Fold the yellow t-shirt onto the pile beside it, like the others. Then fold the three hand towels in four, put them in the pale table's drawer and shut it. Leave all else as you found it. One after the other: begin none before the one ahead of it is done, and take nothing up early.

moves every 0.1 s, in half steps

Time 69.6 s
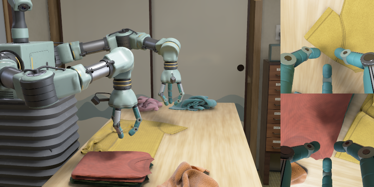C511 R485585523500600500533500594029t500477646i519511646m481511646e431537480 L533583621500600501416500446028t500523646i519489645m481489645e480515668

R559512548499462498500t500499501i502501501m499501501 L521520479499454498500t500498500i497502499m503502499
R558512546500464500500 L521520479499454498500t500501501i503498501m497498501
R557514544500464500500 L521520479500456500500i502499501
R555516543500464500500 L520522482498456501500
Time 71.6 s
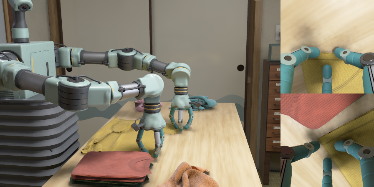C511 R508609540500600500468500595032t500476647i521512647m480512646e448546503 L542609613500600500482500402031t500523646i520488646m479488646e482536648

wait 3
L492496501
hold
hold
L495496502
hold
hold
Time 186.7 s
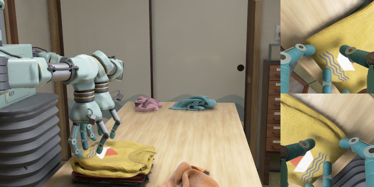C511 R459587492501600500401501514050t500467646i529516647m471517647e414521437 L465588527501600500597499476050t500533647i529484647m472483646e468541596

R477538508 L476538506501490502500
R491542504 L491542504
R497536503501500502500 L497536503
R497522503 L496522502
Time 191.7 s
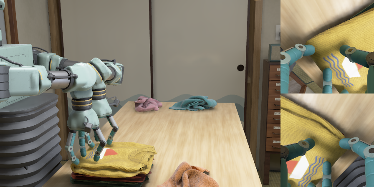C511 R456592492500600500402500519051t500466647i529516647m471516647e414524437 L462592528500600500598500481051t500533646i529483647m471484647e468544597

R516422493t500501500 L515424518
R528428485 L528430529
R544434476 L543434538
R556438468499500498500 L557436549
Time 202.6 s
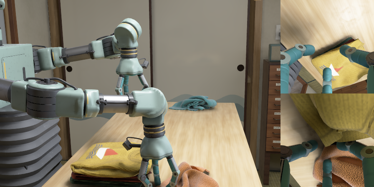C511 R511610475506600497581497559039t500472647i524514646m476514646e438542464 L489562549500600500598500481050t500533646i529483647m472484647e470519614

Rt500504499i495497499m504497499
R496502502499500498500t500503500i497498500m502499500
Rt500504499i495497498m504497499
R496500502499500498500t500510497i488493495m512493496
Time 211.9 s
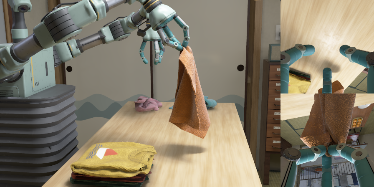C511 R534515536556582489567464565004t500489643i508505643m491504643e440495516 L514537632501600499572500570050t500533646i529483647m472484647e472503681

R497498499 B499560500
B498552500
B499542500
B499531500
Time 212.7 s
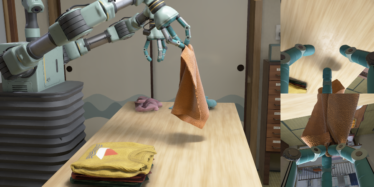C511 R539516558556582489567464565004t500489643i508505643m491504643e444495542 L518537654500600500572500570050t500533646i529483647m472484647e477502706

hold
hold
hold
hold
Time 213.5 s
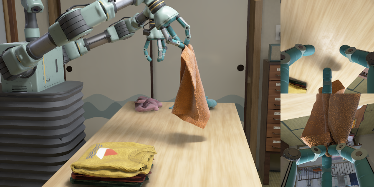C511 R538515558556582489567464565004t500489643i508505643m491504643e444495543 L518537654500600500572500570050t500533646i529483647m472484647e477503707

hold
hold
hold
hold
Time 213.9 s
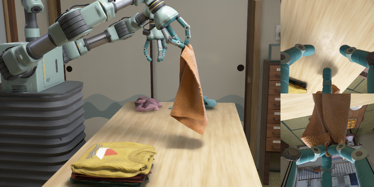C511 R538515559556582489567464565004t500489643i508505643m491504643e444495542 L518537655500600499572500570050t500533646i529483647m472484647e477503707

hold
R488498503 L495500504497502499500
R477498508499498503500 L493502508494506501500
R461496515498496505500 L491506515487510501500
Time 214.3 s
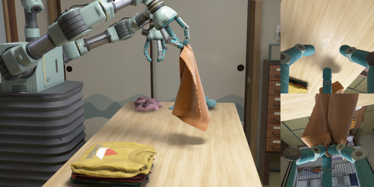C511 R537516559555583489567464565004t500489643i508505643m491504643e444495542 L518538655500600498573501568050t500533646i529483647m472484647e477503708

R449496523499494507500 L489506518483512501500
R438496528497492508500 L487508524480516500500
R434496528497492508500 L486510526478518499500
R430496529498492510500 L486512526478518499500
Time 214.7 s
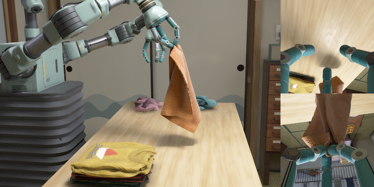C511 R527515564552585490565468569004t500489643i508505643m491504643e440493538 L516539658499599486579509561050t500533646i529483647m472484647e476508715

R432498529498492510500 L487512525476518500500
R432498529498492510500 L487512525478518501500
R432498529498492510500 L487512525478518501500
R430496529498492510500 L487512524478518501500
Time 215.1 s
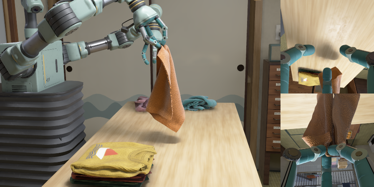C511 R516516568548587491564473572004t500489643i508505643m491504643e437491534 L515542662497597474585516551050t500533646i529483647m472484647e475515724

R432496529498492510500 L487512524476518500500
R434496528498492510500 L487512524478518499500
R436498524498492510500 L487510524478516501500
R448498521498494510500t500516490 L489508518483514501500
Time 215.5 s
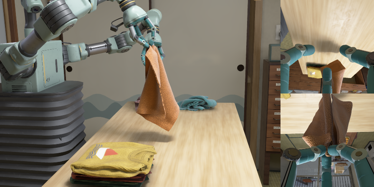C511 R506516573544590492562477575004t500489643i508505643m491504643e433488532 L513544666494592462589522540050t500533646i529483647m472484647e472522731

R461496515499494507500m522489485 L491504513487510501500
R475498509 L494502505
hold
hold
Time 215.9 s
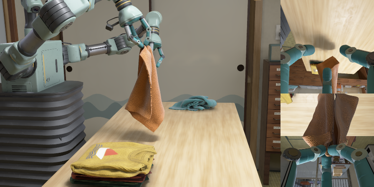C511 R502516575542591492561479577004t500489644i508505643m491504643e432487532 L512544667492591459590524536050t500533646i529483647m472484647e471524734

L497498499
hold
hold
hold
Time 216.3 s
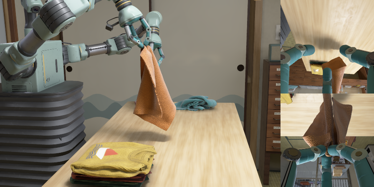C511 R502516575541591492561479577004t500489644i508505643m491504643e432487531 L512545667492591459590524536050t500533646i529483647m472484647e471524734

hold
L497498497
L496498495
hold
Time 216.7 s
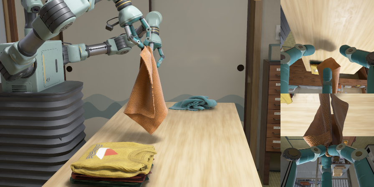C511 R502516575541591492561479577004t500489644i508505643m491504643e432487531 L512545667492591459590524536050t500533646i529483647m472484647e471524734

hold
hold
hold
hold
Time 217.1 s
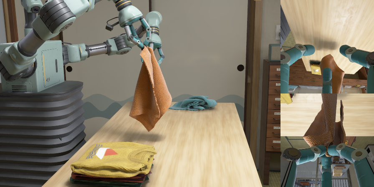C511 R502516575541591492561479577004t500489644i508505643m491504643e432487531 L512545667492591459590524536050t500533646i529483647m472484647e471524733

hold
hold
hold
hold
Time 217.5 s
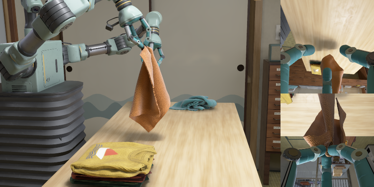C511 R502516575541591492561479577004t500489644i508505643m491504643e432487531 L512545667492591459590524536050t500533646i529483647m472484647e471524733

hold
hold
hold
hold
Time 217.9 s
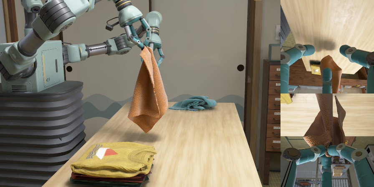C511 R502516575541591492561479577004t500489644i508505643m491504643e432487531 L512545667492591459590524536050t500533646i529483647m472484647e471524733

hold
hold
hold
hold
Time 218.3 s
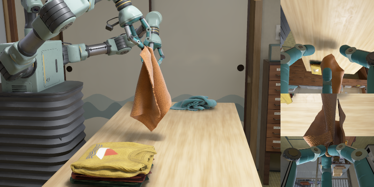C511 R502516575541591492561479577004t500489644i508505643m491504643e432487532 L512545667492591459590524536050t500533646i529483647m472484647e471524733

hold
hold
hold
hold
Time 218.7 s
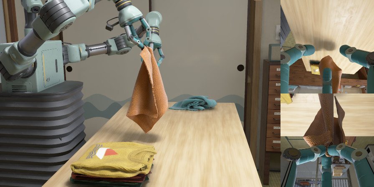C511 R502516575541591492561479577004t500489644i508505643m491504643e432487532 L512545667492591459590524536050t500533646i529483647m472484647e471524733

hold
hold
hold
hold
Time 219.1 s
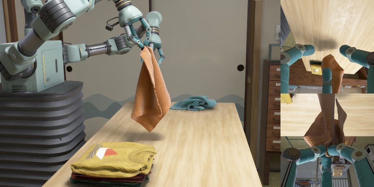C511 R502516575541591492561479577004t500489644i508505643m491504643e432487532 L512545667492591459590524536050t500533646i529483647m472484647e471524733

hold
hold
hold
hold
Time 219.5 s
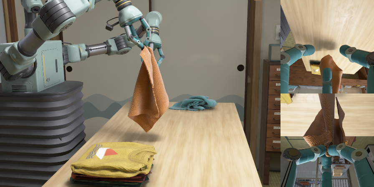C511 R502516575541591492561479577004t500489644i508505643m491504643e432487531 L512545667492591459590524536050t500533646i529483647m472484647e471524733

hold
hold
hold
hold
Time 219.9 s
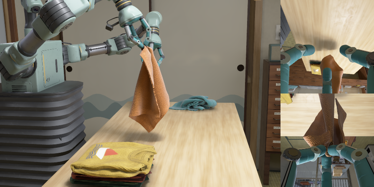C511 R502516575541591492561479577004t500489644i508505643m491504643e432487531 L512545667492591459590524536050t500533646i529483647m472484647e471524733

hold
hold
hold
hold
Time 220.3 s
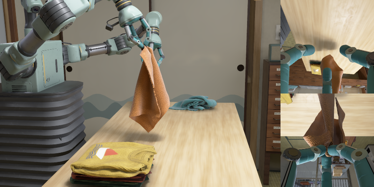C511 R502516575541591492561479577004t500489644i508505643m491504643e432487532 L512545667492591459590524536050t500533646i529483647m472484647e471524733

hold
hold
hold
hold
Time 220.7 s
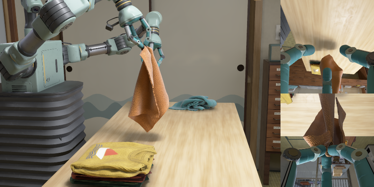C511 R502516575541591492561479577004t500489644i508505643m491504643e432487532 L512545667492591459590524536050t500533646i529483647m472484647e471524733

hold
hold
hold
hold
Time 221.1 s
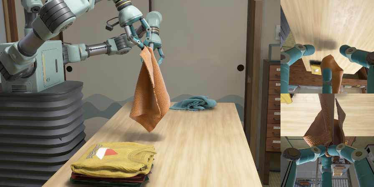C511 R502516575541591492561479577004t500489644i508505643m491504643e432487531 L512545667492591459590524536050t500533646i529483647m472484647e471524733

hold
hold
hold
hold
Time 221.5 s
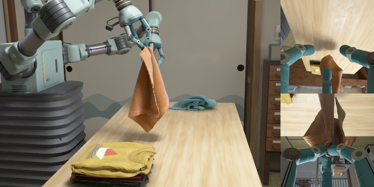C511 R502516575541591492561479577004t500489644i508505643m491504643e432487531 L512545667492591459590524536050t500533646i529483647m472484647e471524733

hold
hold
hold
hold
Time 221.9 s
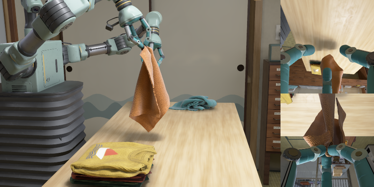C511 R502516575541591492561479577004t500489644i508505643m491504643e432487532 L512545667492591459590524536050t500533646i529483647m472484647e471524733

hold
hold
hold
hold
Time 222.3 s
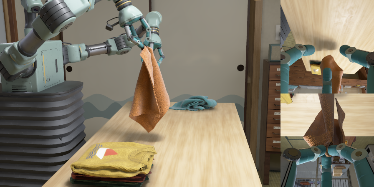C511 R502516575541591492561479577004t500489644i508505643m491504643e432487531 L512545667492591459590524536050t500533646i529483647m472484647e471524733

hold
hold
hold
hold
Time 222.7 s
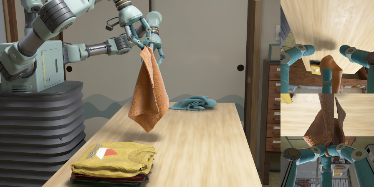C511 R502516575541591492561479577004t500489644i508505643m491504643e432487531 L512545667492591459590524536050t500533646i529483647m472484647e471524733

hold
hold
hold
hold
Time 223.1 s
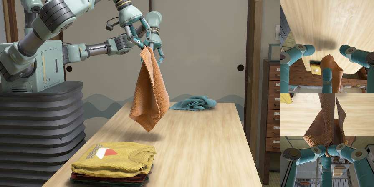C511 R502516575541591492561479577004t500489644i508505643m491504643e432487532 L512545667492591459590524536050t500533646i529483647m472484647e471524733

hold
hold
hold
hold
hold
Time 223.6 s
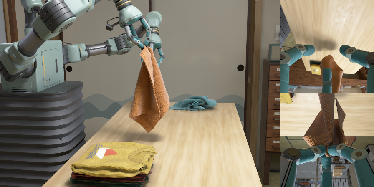C511 R502516575541591492561479577004t500489644i508505643m491504643e432487531 L512545667492591459590524536050t500533646i529483647m472484647e471524733

hold
hold
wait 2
R497498503 L496496502
R497498508 L495496504499502498500
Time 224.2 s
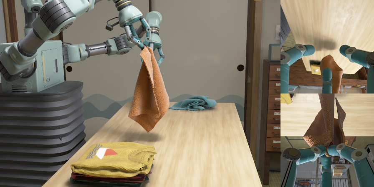C511 R502516575541591492561479577004t500489644i508505643m491504643e432487532 L512545667492591459590524536050t500533646i529483647m472484647e471524733

R498498514 L495498509
R497500519 L496498511501504497500
R497500523499500503500 L497500512
R496500526 L495498513504504498500
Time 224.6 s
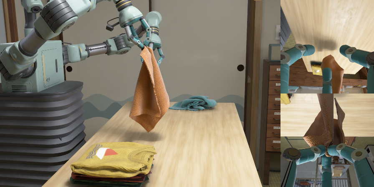C511 R502516578541591492561479577004t500489644i508505643m491504643e433487533 L512545669492591459591523534050t500533646i529483647m472484647e471524735

R498500529500500504500 L496498515
R498500534 L495498518504504498500
R498502538502500504500 L495498522503504497500
R497502543 L494498525503506497500
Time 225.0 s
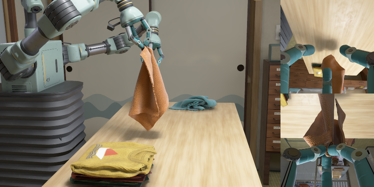C511 R502517584539592492561481577004t500489644i508505643m491504643e436486537 L512545672492592461592522533050t500533646i529483647m472484647e470523736

R497502547502498504500 L494498527503506497500
R497502552 L494498527504506498500
R499502555500498504500 L494500531504506498500
R499502560500500504500 L493500534505506496500
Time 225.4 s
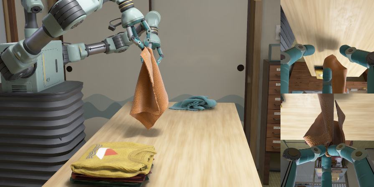C511 R502517593537593493561482577004t500489644i508505643m491504643e439485543 L511545677492593463593520530050t500533646i529483647m472484647e468522739

R498502564501500506500 L494498536505508496500
R498502569 L493498538505508496500
R499502571502498505500 L493498538505508496500
R499504571 L493500538505508496500
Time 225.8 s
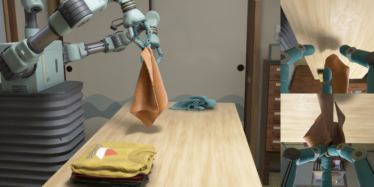C511 R503518604534594493561483577004t500489644i508505643m491504643e443484552 L511546684493594465595517526050t500533646i529483647m472484647e465521743

R498504569502498505500 L493500538506508495500
R497504567501500506500 L493500538506508495500
R497506565501498506500 L491500535506508495500
R498506563501498506500 L491500535505508496500
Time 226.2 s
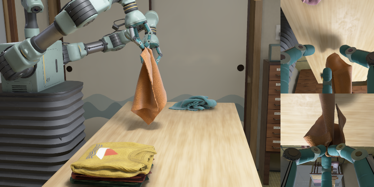C511 R503520616531595494561485577004t500489644i508505643m491504643e446484563 L510546690494595469597513522050t500533646i529483647m472484647e462520746

R496508559 L491500533505510496500
R496508554502500504500 L490500531505510496500
R495510548502500504500 L488500527507508497500
R496512544501498506500 L489500525507508497500
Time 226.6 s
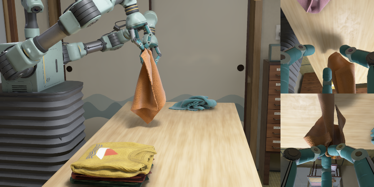C511 R503521625528596494562486578004t500489644i508505643m491504643e448484571 L509547696495596472598511517050t500533646i529483647m472484647e460519749

R495516537501498506500 L488500523506508495500
R495524533501496506500 L488502521506510495500
R494538527501494506500 L487502519506512495500
R495552524501492508500t500517490 L485502516507514497500
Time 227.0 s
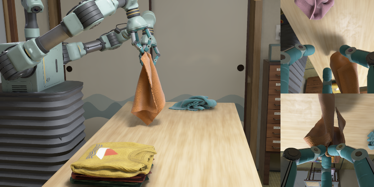C511 R503526631524597495560489579004t500489644i508505643m491504643e450487577 L507547700496597476599507512050t500533646i529483647m472484647e458518751

R494562516500492509500 L487504510507514497500
R495564509500494509500 L487504506506512495500
R495560498501494506500 L488504503506510495500
R493558490 L489502500505510496500
